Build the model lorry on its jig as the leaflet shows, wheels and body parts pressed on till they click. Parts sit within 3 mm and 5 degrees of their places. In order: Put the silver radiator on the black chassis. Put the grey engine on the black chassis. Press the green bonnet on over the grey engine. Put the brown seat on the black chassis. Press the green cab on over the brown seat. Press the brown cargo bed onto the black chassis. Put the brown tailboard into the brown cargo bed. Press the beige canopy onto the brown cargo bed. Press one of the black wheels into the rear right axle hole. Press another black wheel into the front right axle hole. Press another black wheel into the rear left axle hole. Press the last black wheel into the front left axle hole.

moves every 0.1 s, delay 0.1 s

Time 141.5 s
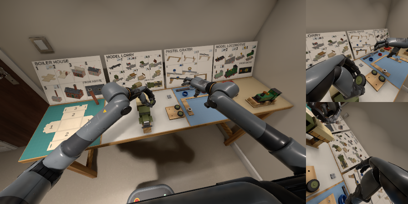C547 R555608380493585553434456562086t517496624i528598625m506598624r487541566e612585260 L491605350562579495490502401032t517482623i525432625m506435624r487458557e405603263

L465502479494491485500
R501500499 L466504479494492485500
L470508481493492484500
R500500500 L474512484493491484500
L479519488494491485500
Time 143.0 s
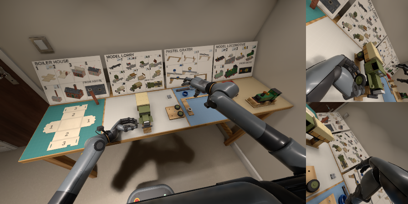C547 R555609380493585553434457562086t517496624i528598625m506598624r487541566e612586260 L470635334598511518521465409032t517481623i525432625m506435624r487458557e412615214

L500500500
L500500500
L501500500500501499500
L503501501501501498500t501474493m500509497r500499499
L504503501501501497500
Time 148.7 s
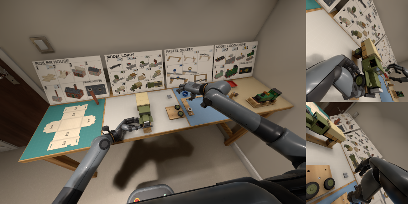C547 R549619377496593536425473561058t517510623i527584624m506584624r487541566e613581267 L475636335598507516518465408036t516484624i526430625m506433624r486457556e414616216

R482526493486492495500t501513499i499493500m500492499r500500498 L479491498504502506500t501507500i501489500m500487500r500501505
R484525494486493495500t500502500i500498500m500499500r500499500 L481492501507503510500t501503500i501491500m500489500r500503507
R489525496489495496500r500500501 L488492504508504513500r500502507
R493522498494496497500i500503500 L493494506509505514500t500498500r500501505
R497513499497498499500 L496495507510506514500r500500503
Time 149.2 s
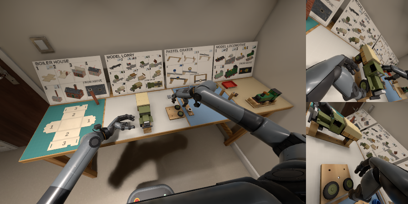C547 R541634374502599513416494555051t517513624i527581625m506581624r487540567e607582279 L466632335597522513518478404053t517489624i527419625m506420624r487460564e406612216

L496495506510505514500
L495494505510505515500r500500501
L495494505510505515500
L496494506510504514500
R499500501 L496495506509504514500
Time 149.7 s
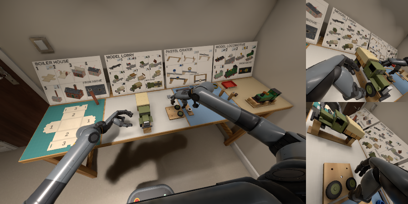C547 R541636374502599511416496554054t517512624i527582625m506582624r487541567e606583280 L463630338588546510511501401052t517487624i527419625m506420624r487460566e400609222

L495495506509505514500
L495495505510505514500
L496495505510505515500
L496495505509505515500
L497495505509505514500
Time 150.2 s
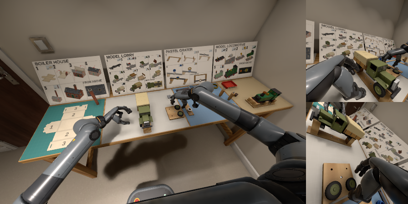C547 R540636374502599511416496554054t517512624i527582625m506582624r487541567e606583280 L460628342573567513498520402052t517487624i527419625m506420624r487460566e396607226

L497496505510505514500
L496496505510504514500
L496495505510504514500
L496496505510505515500
L496496505509505515500
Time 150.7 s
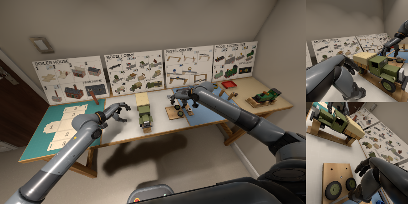C547 R540636374502599511416496554054t517512624i527582625m506582624r487541567e606583280 L457626345554582521482535408052t517487624i527419625m506420624r487460566e393604230

L497496505509505514500
L497496504510505514500
R501500499 L497496504510505514500
L497496505510505514500
L497497505510505514500
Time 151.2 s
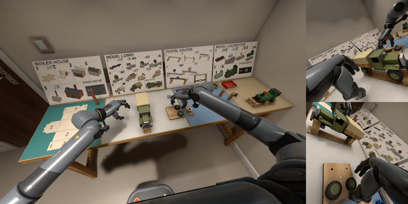C547 R540636373502599511416496554054t517512624i527582625m506582624r487541567e606583280 L454624348532589533462544418052t517487624i527419625m506420624r487460566e391602233

L496497505509505514500
L496496505509505515500
L496497504510505515500
L496498504510504514500
L496497504509504514500
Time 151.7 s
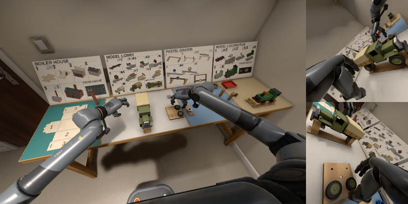C547 R540636373502599511416496554054t517512624i527582625m506582624r487541567e606583280 L451623351511588547442544431052t517487624i527419625m506420624r487460566e389599235

L497498504508504512500
R499500501 L497498503507503509500
L498499501504502505500
L499500500501501502500
hold
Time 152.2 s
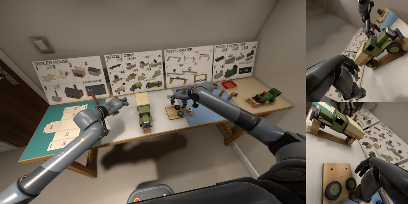C547 R540636374502599511416496554054t517512624i527582625m506582624r487541567e606583280 L449622353499582557431540440052t517487624i527419625m506420624r487460566e388599236

hold
R501510500
R501519501
R500515500
hold
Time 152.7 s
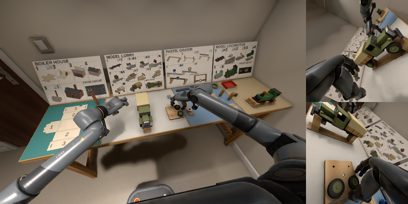C547 R541641374502599511416496554054t517512624i527582625m506582624r487541567e605585280 L449622353499583556431540440052t517487624i527419625m506420624r487460566e388598236

hold
hold
Rt500506500i500495500m500495500
hold
Ri500495500m500495500
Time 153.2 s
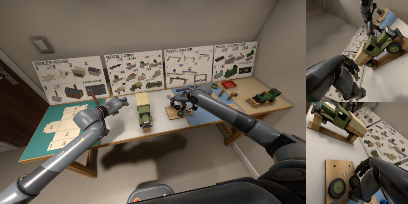C547 R540642374502599511416496554049t517514624i527580625m506580625r487541567e604585280 L449622353499583556431540440052t517487624i527419625m506420624r487460566e388598236

R500500500t500499500i500495500m500495500
Ri500495500m500495500
Ri500495500m500495500
Ri500495500m500495500
Ri500495500m500495500
